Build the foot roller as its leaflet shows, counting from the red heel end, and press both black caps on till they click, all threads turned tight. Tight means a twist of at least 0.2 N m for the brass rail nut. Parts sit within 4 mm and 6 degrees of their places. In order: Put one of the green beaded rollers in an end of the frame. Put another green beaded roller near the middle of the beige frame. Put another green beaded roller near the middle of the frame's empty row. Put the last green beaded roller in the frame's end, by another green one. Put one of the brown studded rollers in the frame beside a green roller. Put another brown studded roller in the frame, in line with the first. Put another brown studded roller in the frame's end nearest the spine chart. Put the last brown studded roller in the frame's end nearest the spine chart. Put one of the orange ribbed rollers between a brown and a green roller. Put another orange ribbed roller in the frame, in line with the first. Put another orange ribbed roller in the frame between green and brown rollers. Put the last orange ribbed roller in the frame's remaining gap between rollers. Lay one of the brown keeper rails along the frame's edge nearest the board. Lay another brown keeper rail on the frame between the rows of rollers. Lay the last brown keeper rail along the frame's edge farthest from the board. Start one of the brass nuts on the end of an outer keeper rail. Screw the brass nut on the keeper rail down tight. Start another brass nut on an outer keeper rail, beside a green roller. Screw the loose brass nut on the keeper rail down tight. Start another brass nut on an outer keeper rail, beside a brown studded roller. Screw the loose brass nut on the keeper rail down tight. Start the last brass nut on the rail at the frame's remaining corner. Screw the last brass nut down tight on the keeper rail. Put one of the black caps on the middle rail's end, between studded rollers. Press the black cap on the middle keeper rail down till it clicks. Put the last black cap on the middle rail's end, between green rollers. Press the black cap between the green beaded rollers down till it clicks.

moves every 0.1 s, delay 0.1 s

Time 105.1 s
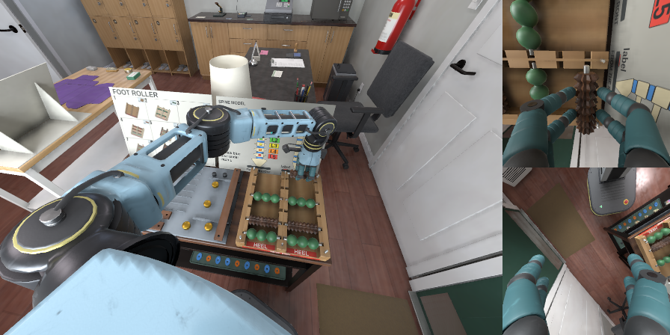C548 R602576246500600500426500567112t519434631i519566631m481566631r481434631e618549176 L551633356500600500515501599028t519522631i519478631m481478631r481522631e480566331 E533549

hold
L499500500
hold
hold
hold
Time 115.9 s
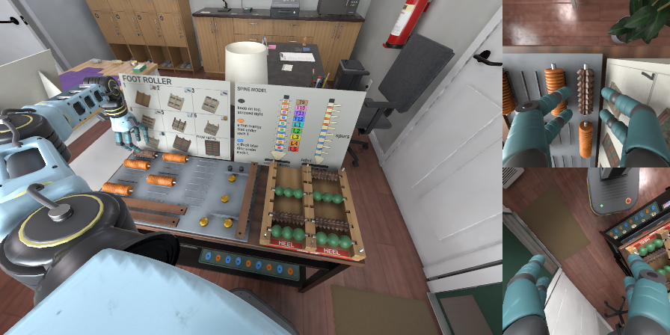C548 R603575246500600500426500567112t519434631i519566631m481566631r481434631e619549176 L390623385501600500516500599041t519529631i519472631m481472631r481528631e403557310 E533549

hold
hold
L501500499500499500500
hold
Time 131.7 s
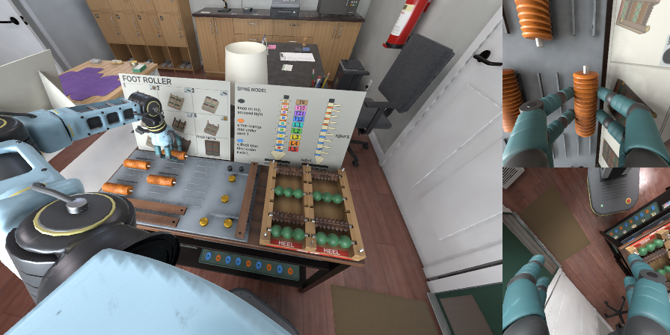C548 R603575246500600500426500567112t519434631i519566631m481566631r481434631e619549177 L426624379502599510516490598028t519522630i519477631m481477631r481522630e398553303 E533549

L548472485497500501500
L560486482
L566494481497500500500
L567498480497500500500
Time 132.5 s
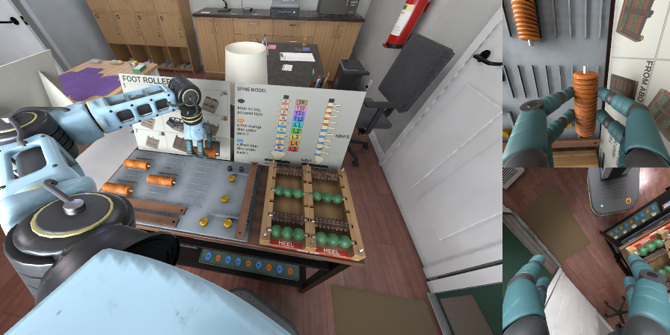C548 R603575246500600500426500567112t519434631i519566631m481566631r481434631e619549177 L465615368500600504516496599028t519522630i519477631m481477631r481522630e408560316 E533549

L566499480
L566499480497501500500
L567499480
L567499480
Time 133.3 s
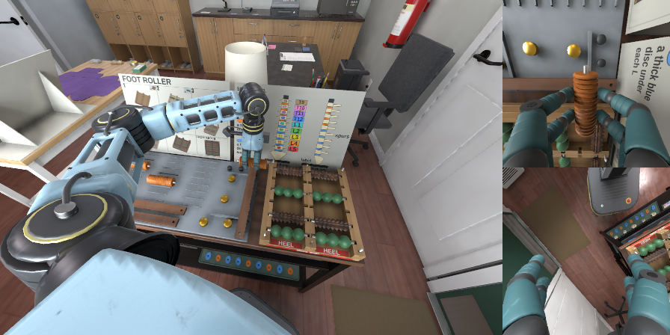C548 R603575246500600500426500567112t519434631i519566631m481566631r481434631e619549176 L510615355500600500516500599028t519522630i519477631m481477631r481522630e440568333 E533549

L564500480
L555505483e552501504
L544510486
L528513491
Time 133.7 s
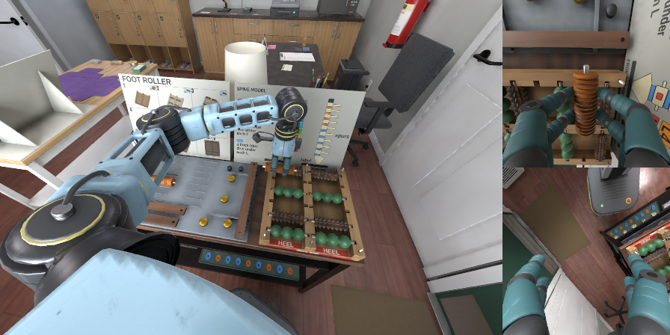C548 R603575246500600500426500567112t519434631i519566631m481566631r481434631e618549176 L531616348500600499516501599028t519522630i519477631m481477631r481522630e458569335 E533549

L514512495
L504509498
L500505499
hold
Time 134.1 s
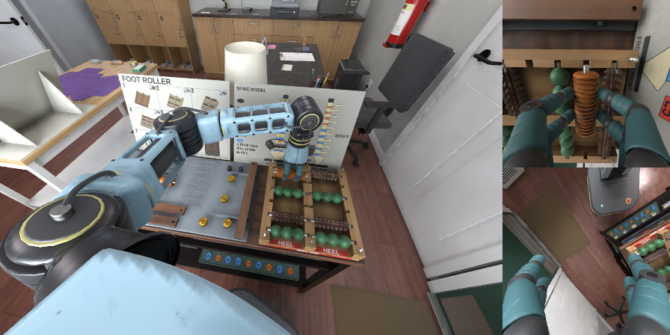C548 R603575246500600500426500567112t519434631i519566631m481566631r481434631e618549176 L537620347500600500516500599028t519522630i519477631m481477631r481522630e461570334 E533549

hold
L499500500
hold
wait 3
L498499500
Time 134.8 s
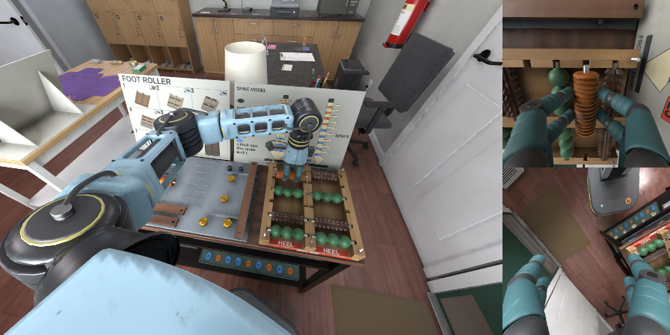C548 R603575246500600500426500567112t519434631i519566631m481566631r481434631e618549176 L537620347500600500516500599028t519522630i519477631m481477631r481522630e461570334 E533549

hold
hold
hold
L499509500
L499518500
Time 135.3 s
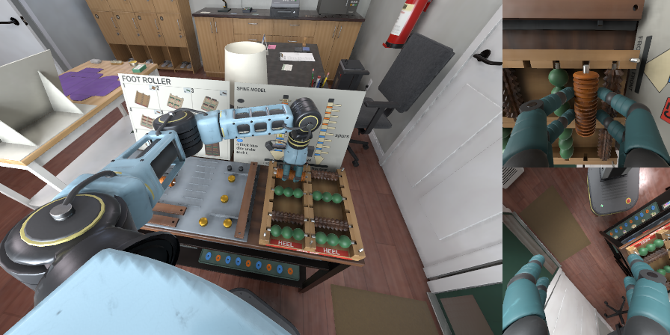C548 R603575246500600500426500567112t519434631i519566631m481566631r481434631e618549176 L536621347500600500516500599028t519522630i519477631m481477631r481522630e460570334 E533549

L499522499
L499519499
L499513499
L499507499
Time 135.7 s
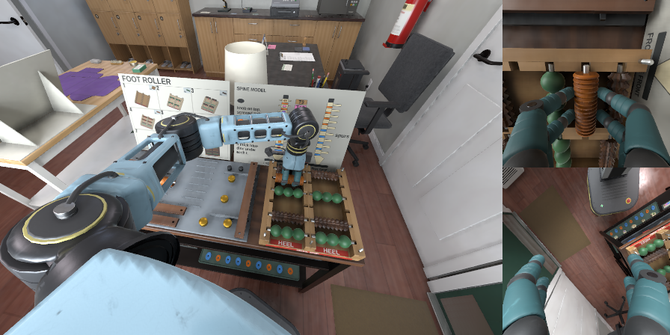C548 R603575246500600500426500567112t519434631i519566631m481566631r481434631e618549176 L536628347500600500516500599028t519522630i519477631m481477631r481522630e461573334 E533549

hold
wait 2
L499500500t500493498i500513496m500513496r500489497
Lt500498499i500504499m500504499r500496499
Lt500501500i500499500m500499500r500501500
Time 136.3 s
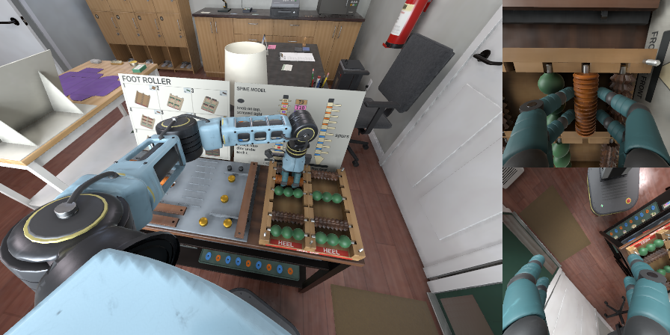C548 R603575246500600500426500567112t519434631i519566631m481566631r481434631e618549176 L536629347500600500516500599028t519522630i519477631m481477631r481522630e461573334 E533549

L499498500t500502500i500498500m500498500r500502500
L499489500t500502500m500498500r500502500
L498478500
L488467502
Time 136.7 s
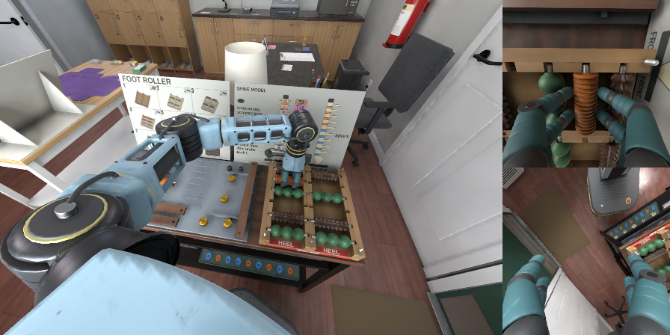C548 R603575246500600500426500567112t519434631i519566631m481566631r481434631e618549176 L536627347501600500516500599032t519524630i519475631m481475631r481524631e460572334 E533549

L475463503t500501500i500499500r500502500
L458471506
L444484508t500502500
L435494510
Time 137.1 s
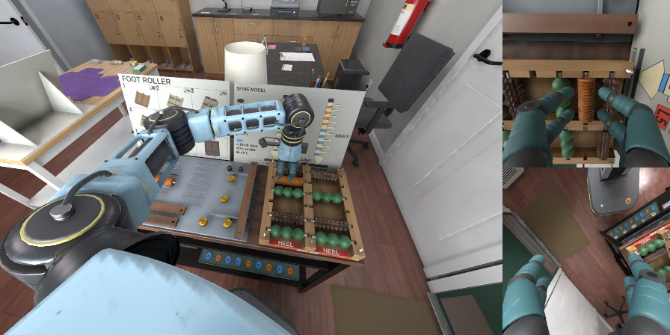C548 R603575246500600500426500567112t519434631i519566631m481566631r481434631e618549176 L525616349501600500516499599034t519525630i519474631m481474631r481525631e449568335 E533549

L431499511t500501500
L430500511t500500501
L430500510
L430500510
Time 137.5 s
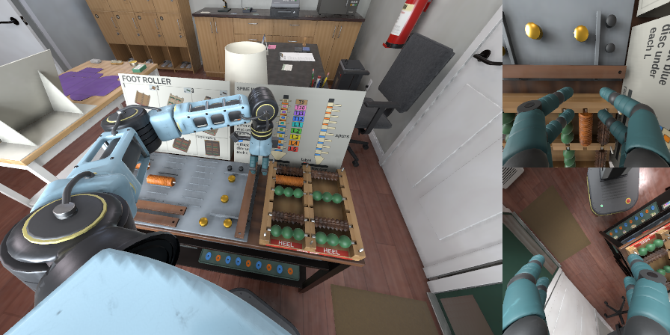C548 R603575246500600500426500567112t519434631i519566631m481566631r481434631e619549176 L502615353501600500516499599035t519526631i519474631m481474631r481526631e429566329 E533549

L430500510
L430499510
L431499510
L431499510
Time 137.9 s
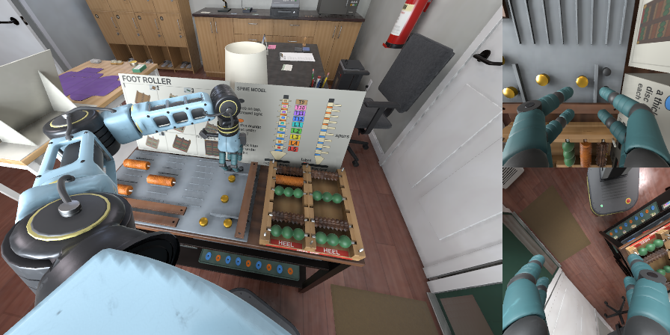C548 R603575246500600500426500567112t519434631i519566631m481566631r481434631e619549176 L482616356501600500516500599035t519526631i519474631m481474631r481526631e411561319 E533549

L431499510
L431499510
L432500509
L432499509
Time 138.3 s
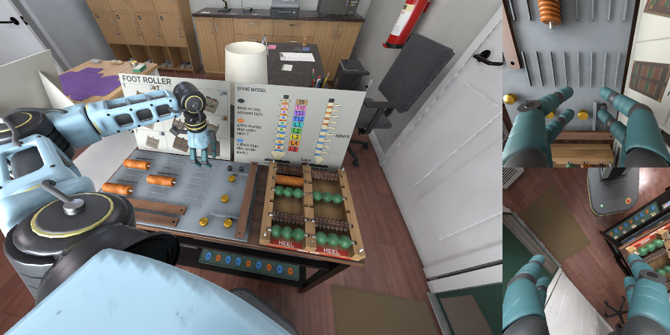C548 R603575246500600500426500567112t519434631i519566631m481566631r481434631e619549177 L459616360501600500516500599035t519526631i519474631m481474631r481526631e400555307 E533549

L432499509
L431499510e486489474
L431499510e489493478
L432499510
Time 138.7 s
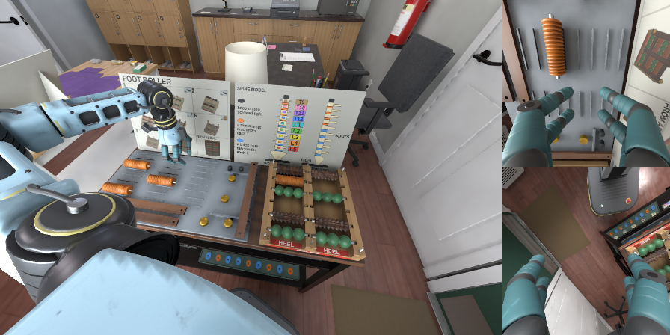C548 R603575246500600500426500567112t519434631i519566631m481566631r481434631e619549177 L436616363501600500516500599035t519526631i519474631m481474631r481526631e395550297 E533549

L432500510
L432500510
L432500509
L432500509
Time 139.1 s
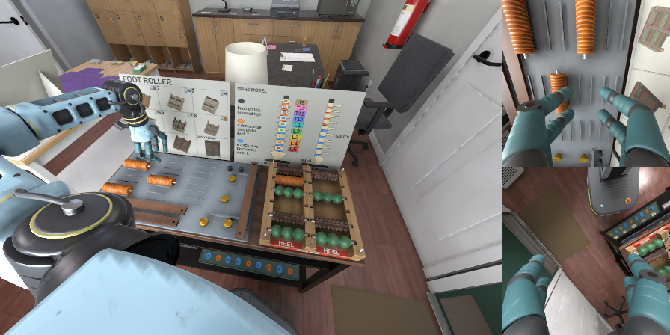C548 R603576246500600500426500567112t519434631i519566631m481566631r481434631e619549177 L410616367501600500516500599035t519526631i519474631m481474631r481526631e394549293 E533549

L435502509
L446510507
L460519505
L477521503
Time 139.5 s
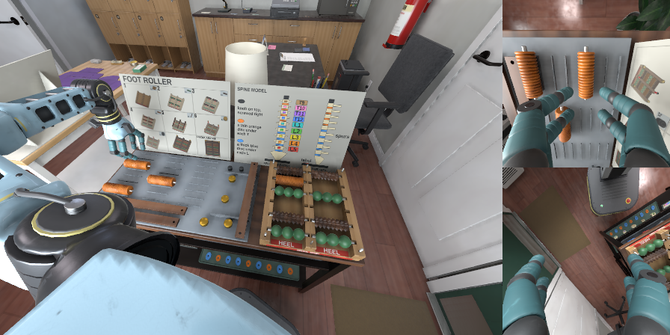C548 R603576246500600500426500567112t519434631i519566631m481566631r481434631e619549177 L392618370501600500516500599035t519526631i519474631m481474631r481526631e394550295 E533549

L489517501
L497510500
L499505499
hold
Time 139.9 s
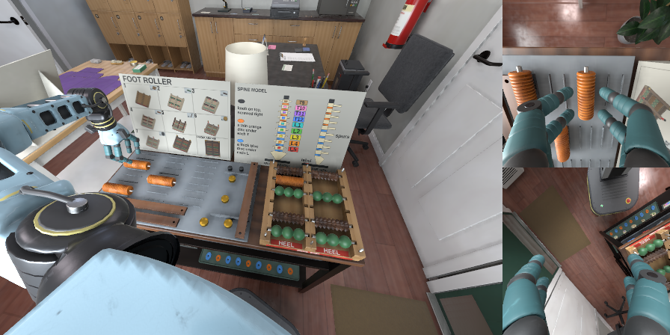C548 R603576246500600500426500567112t519434631i519566631m481566631r481434631e619549177 L388624371501600500516500599035t519526631i519474631m481474631r481526631e395551296 E533549

hold
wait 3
L501499499
hold
L502499498
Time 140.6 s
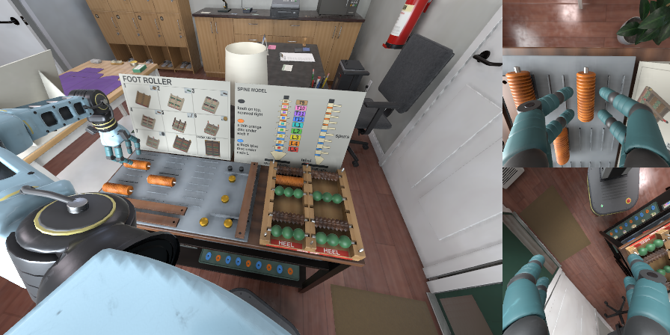C548 R603576246500600500426500567112t519434631i519566631m481566631r481434631e619549177 L388624371500600500516500599035t519526631i519474631m481474631r481526631e395551297 E533549

hold
hold
hold
L502510498t500503499i500497500m500497500r500503500
L505520498t500503499
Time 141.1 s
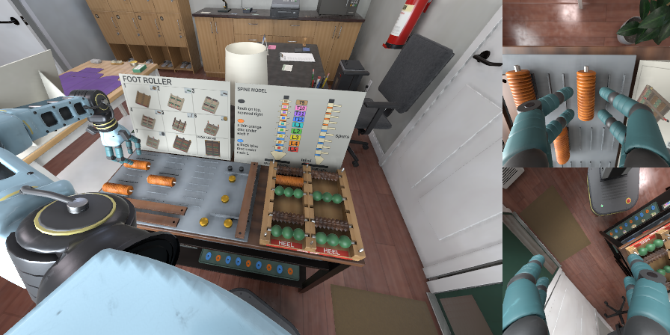C548 R603576246500600500426500567112t519434631i519566631m481566631r481434631e619549177 L388625370500600500516500599036t519526631i519474631m481474631r481526631e395550296 E533549

L505524498t500502500
L503520499
L501513498
L500507498
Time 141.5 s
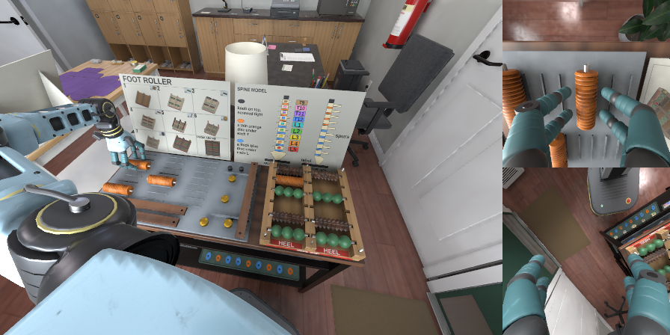C548 R603576246500600500426500567112t519434631i519566631m481566631r481434631e619549176 L389632370500600500516500599041t519528631i519472631m481472631r481528631e396552298 E533549

hold
L500500499
hold
hold
Lt500495500i500505500m500505500r500496500
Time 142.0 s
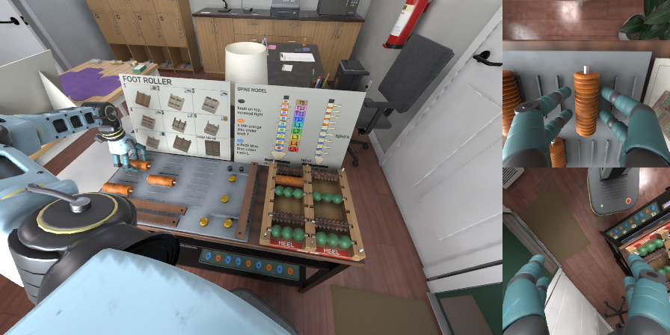C548 R603576246500600500426500567112t519434631i519566631m481566631r481434631e619549177 L389633370500600500516500599041t519528631i519472631m481472631r481528631e396552298 E533549

hold
Lt500495500r500496500
Lt500495500i500504500m500504500r500496500
L500499499500499500500t500499500i500504500m500504500r500496500
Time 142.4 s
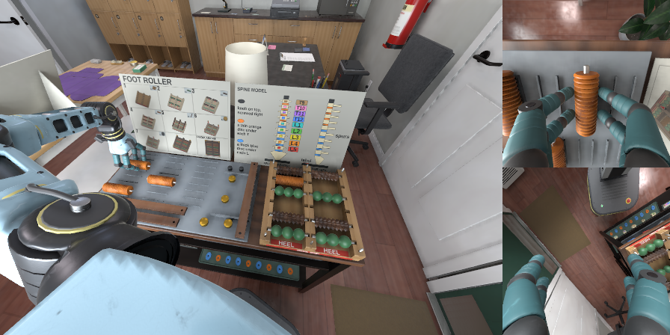C548 R603576246500600500426500567112t519434631i519566631m481566631r481434631e619549177 L389633370500600500516500599031t519523631i519476631m481476631r481524631e396552298 E533549

Li500499500m500499500
Lt500497499i500504499m500504499
L500497499t500492498i500510497m500510497r500491498
L500488499t500488497i500517495m500517495r500486496e498500495
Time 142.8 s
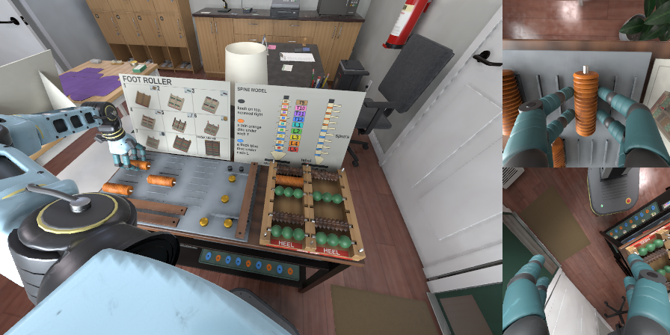C548 R603576246500600500426500567112t519434631i519566631m481566631r481434631e619549177 L389633370500600500515500599030t519522631i519476631m481477631r481523631e396552298 E533549

L501475498500501500500t500488497i500517495m500517495r500485495e496499492
L508459497r500485495
L518451496
L536459493t500489496
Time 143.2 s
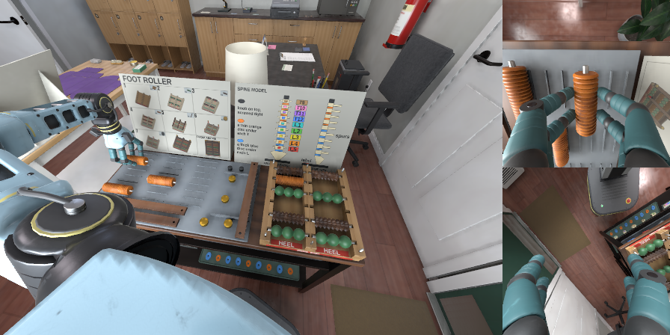C548 R603575246500600500426500567112t519434631i519566631m481566631r481434631e619549177 L392622370500600500516500599028t519521631i519477631m481478631r481522631e394550295 E533549

L553473491
L564487489
L569494488
L571498487
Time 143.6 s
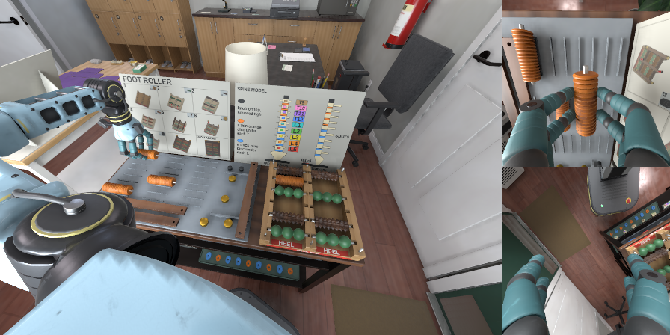C548 R603576246500600500426500567112t519434631i519566631m481566631r481434631e619549177 L414615366500600500516500599028t519521631i519477631m481478631r481522631e394548293 E533549

L572499487
L572500487e506510516
L572500487
L572499487
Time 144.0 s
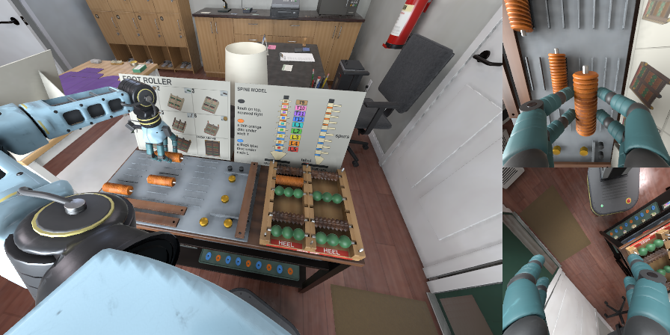C548 R603576246500600500426500567112t519434631i519566631m481566631r481434631e619549177 L435615363500600500516500599028t519521631i519477631m481478631r481522631e396551298 E533549

L571499487
L571499487
L570500487
L570499488
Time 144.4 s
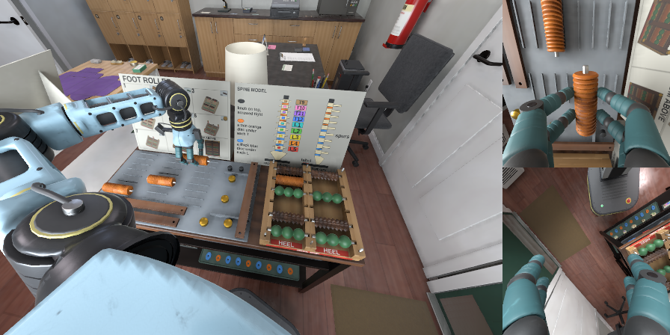C548 R603575246500600500426500567112t519434631i519566631m481566631r481434631e619549177 L459615359500600500516500599028t519521631i519477631m481478631r481522631e402555309 E533549

L570499488
L570499487
L570499487
L570499487
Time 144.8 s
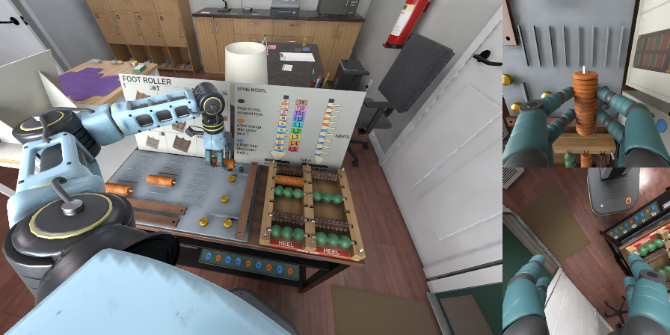C548 R603575246500600500426500567112t519434631i519566631m481566631r481434631e619549176 L486615355500600499516501599028t519521631i519477631m481478631r481522631e414562321 E533549

L570499488e554515531
L570499488501500500500e558511528
L570500488
L570499487
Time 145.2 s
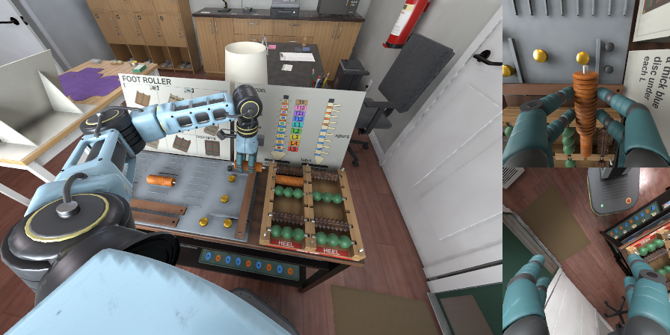C548 R603575246500600500426500567112t519434631i519566631m481566631r481434631e619549176 L506615352499600500516501599028t519521631i519477631m481478631r481522631e433567331 E533549

L570499487
L570499487
L570499488
L570499488t500490497
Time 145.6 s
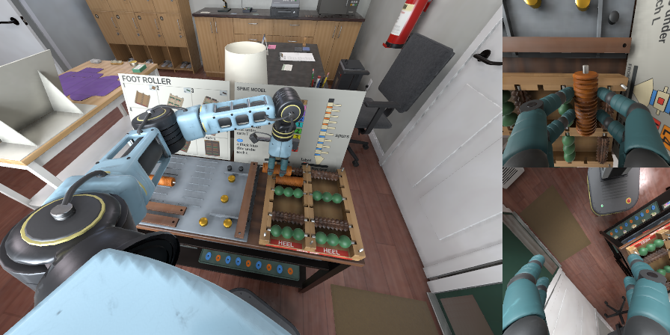C548 R603575246500600500426500567112t519434631i519566631m481566631r481434631e618549176 L530615348499600500516501599028t519521631i519477631m481478631r481522631e456569335 E533549

L569499488
L569500488
L567500488
L559505490
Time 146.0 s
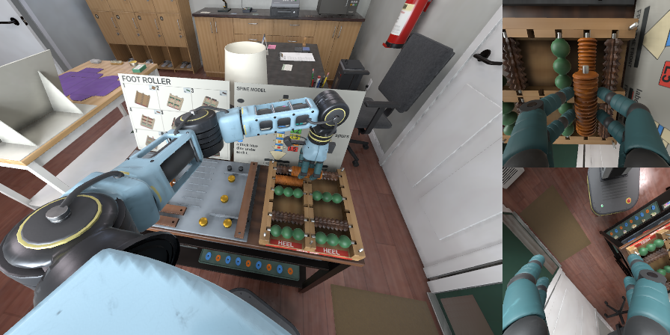C548 R603575246500600500426500567112t519434631i519566631m481566631r481434631e618549176 L554615344499600499516501599028t519521631i519477631m481478631r481522631e480567331 E533549

L547509492
L529513495
L514513498
L504510500
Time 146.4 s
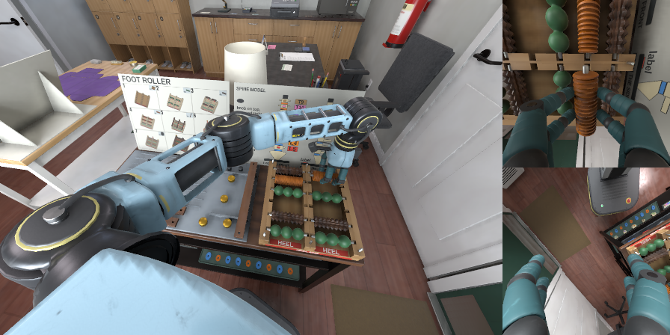C548 R602575246500600500426500567112t519434631i519566631m481566631r481434631e618549177 L567619342499600500516501599028t519521631i519477631m481478631r481522631e492567325 E533549

L500506501
hold
hold
hold
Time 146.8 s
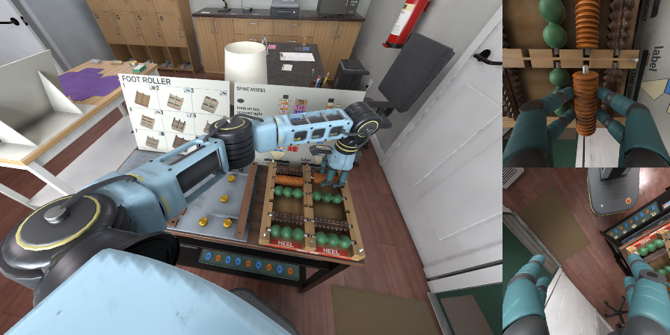C548 R603575246500600500426500567112t519434631i519566631m481566631r481434631e618549176 L567620342500600500516500599028t519521631i519477631m481478631r481522631e493568324 E533549

hold
hold
hold
L498499500
L497499500
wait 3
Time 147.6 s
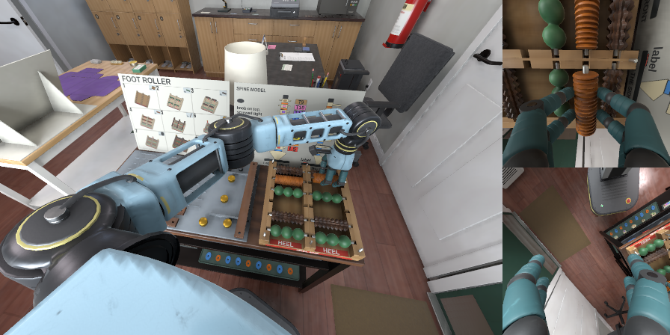C548 R603575246500600500426500567112t519434631i519566631m481566631r481434631e618549176 L567620342500600500516500599028t519521631i519477631m481478631r481522631e492568325 E533549

hold
L499509500
L500518500500501499500
L499521500
L499518500
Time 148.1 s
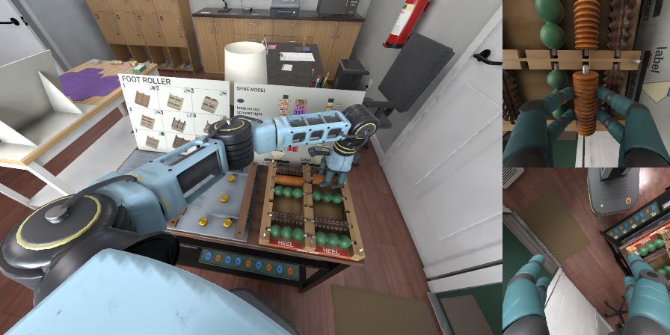C548 R603575246500600500426500567112t519434631i519566631m481566631r481434631e618549176 L567625342500600500517500599028t519521631i519477631m481478631r481522631e492570324 E533549

L499512499500501500500
L499507499
hold
hold
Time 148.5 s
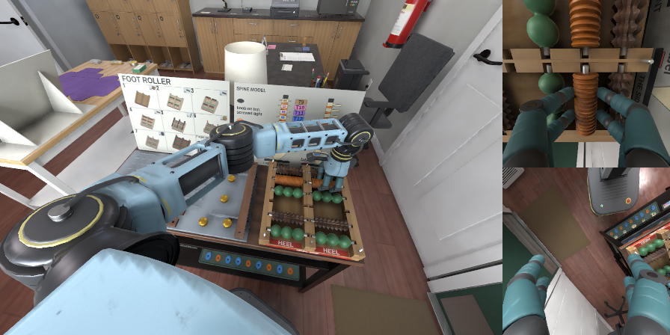C548 R603575246500600500426500567112t519434631i519566631m481566631r481434631e618549177 L567628342500600500518500598028t519521631i519477631m481478631r481522631e493571324 E533549

hold
hold
Lt500494498i500512496m500512496r500489496
Lt500498499i500504499m500503499r500497499
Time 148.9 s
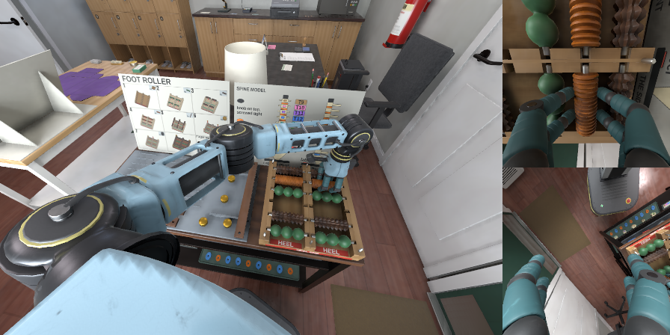C548 R603575246500600500426500567112t519434631i519566631m481566631r481434631e618549177 L567628342500600500518500598028t519521631i519477631m481478631r481522631e493571324 E533549

Lt500501500i500499500m500499500r500501500
L499498500500499500500t500503500i500497500m500497500r500503500
L498489500
L497478500500500500500
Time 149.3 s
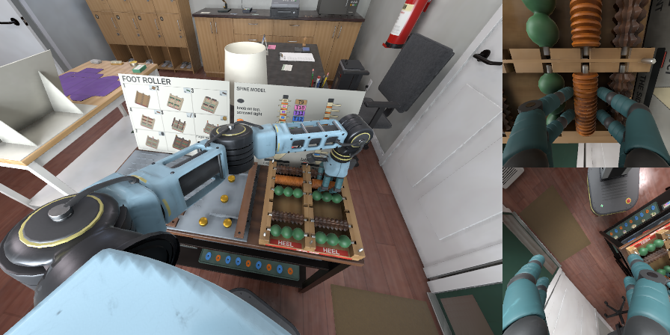C548 R603575246500600500426500567112t519434631i519566631m481566631r481434631e618549177 L567627342500600500517500599033t519523630i519474631m481475631r481524630e493571324 E533549

L488467501t500502500i500501500
L475463501i500501500
L457472502i500501500
L443484503i500499500r500501500
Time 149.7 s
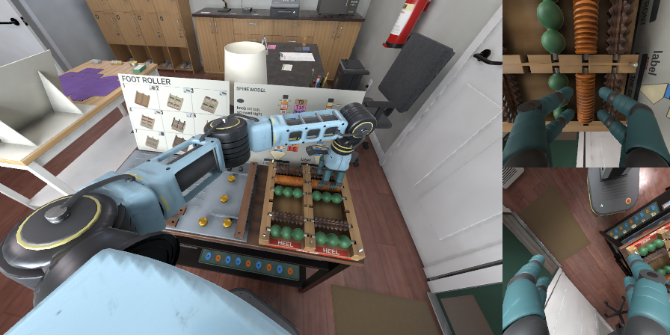C548 R602575246500600500426500567112t519434631i519566631m481566631r481434631e618549176 L563618342500600501517499598034t519525630i519475631m481474631r481525630e485567329 E533549

L434494503t500501501i500499500r500501501
L431498503
L430500503
L430500503
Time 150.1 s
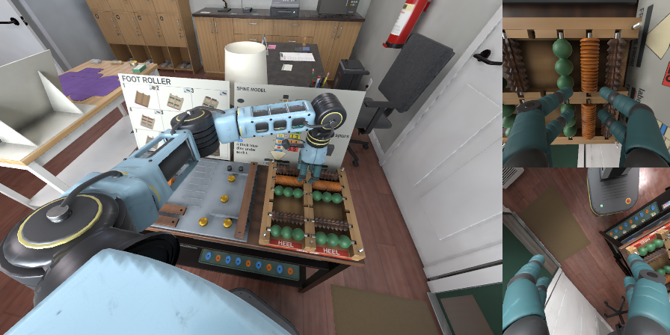C548 R603575246500600500426500567112t519434631i519566631m481566631r481434631e618549176 L542615343501600501517499598036t519526631i519474631m481474631r481526631e463569334 E533549

L429500503
L429500503
L429500503499499501500
L430500503
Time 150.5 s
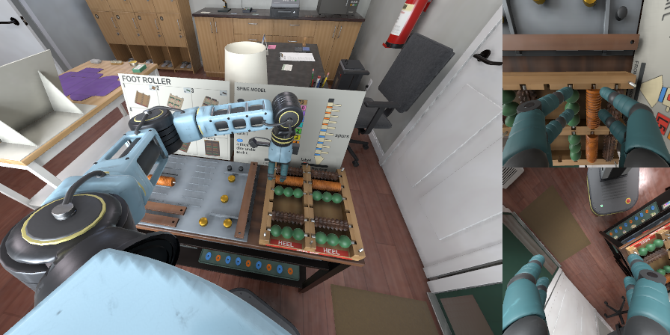C548 R603575246500600500426500567112t519434631i519566631m481566631r481434631e618549176 L519615345501600501517499598036t519526631i519474631m481474631r481526631e440568333 E533549

L430500503
L430500503
L430500503
L431500503
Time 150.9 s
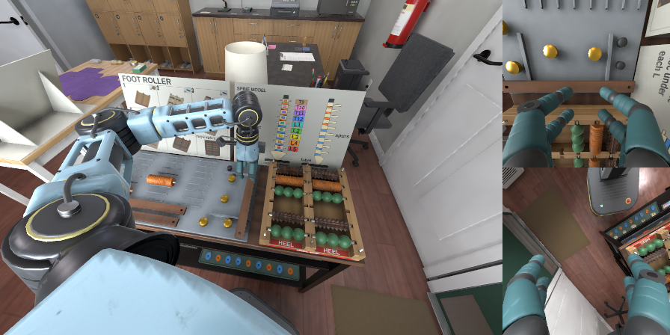C548 R603575246500600500426500567112t519434631i519566631m481566631r481434631e619549176 L495615346501600501516499599036t519526631i519474631m481474631r481526631e419564324 E533549

L431500503499500501500
L431499503
L430499503
L431499503
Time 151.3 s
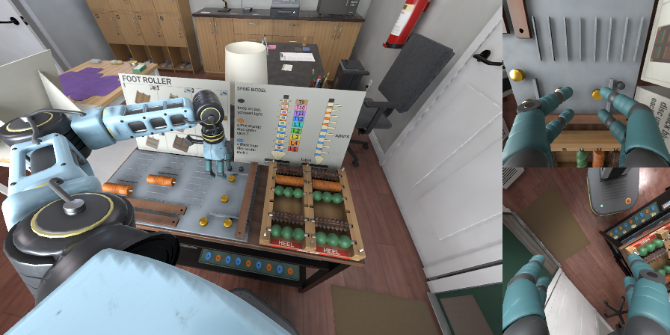C548 R603575246500600500426500567112t519434631i519566631m481566631r481434631e619549177 L469615348501600500517499599036t519526631i519474631m481474631r481526631e403556310 E533549

L431499503
L431499503e477479455
L431499503e482483458
L432500503
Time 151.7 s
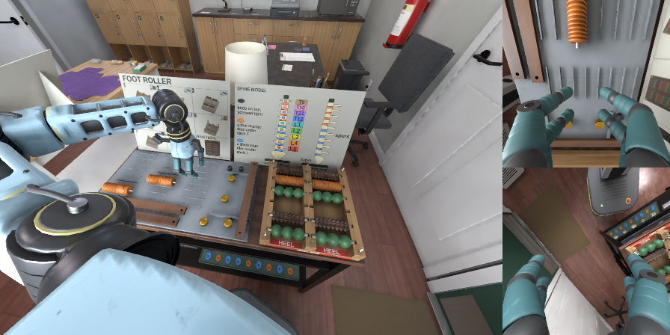C548 R603575246500600500426500567112t519434631i519566631m481566631r481434631e619549177 L449615349501600500517500599036t519526631i519474631m481474631r481526631e394548294 E533549

L433501503
L435503503500499501500
L446511502
L460518501
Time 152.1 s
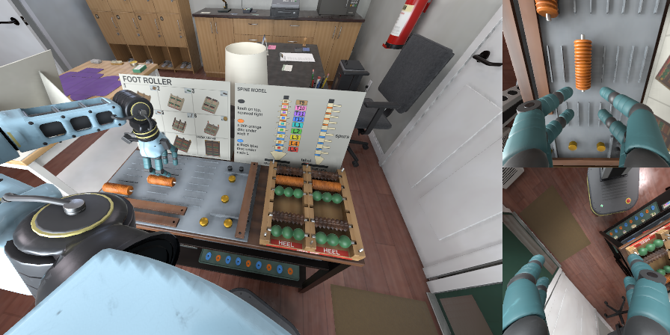C548 R603576246500600500426500567112t519434631i519566631m481566631r481434631e619549177 L425617350501600500516500599036t519526631i519474631m481474631r481526631e391545284 E533549

L476520500
L488517499
L496511499
hold
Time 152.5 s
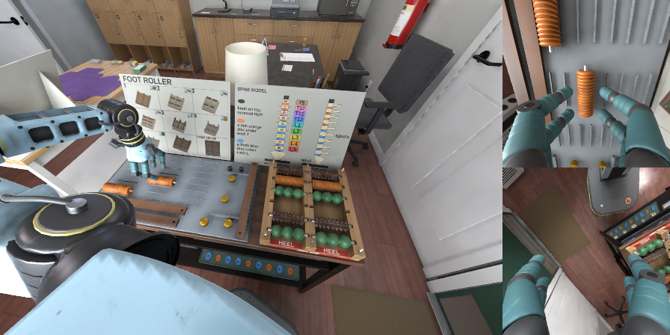C548 R603576246500600500426500567112t519434631i519566631m481566631r481434631e619549177 L419623351500600500516500599036t519526631i519474631m481474631r481526631e391544283 E533549

hold
hold
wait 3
L501500499
hold
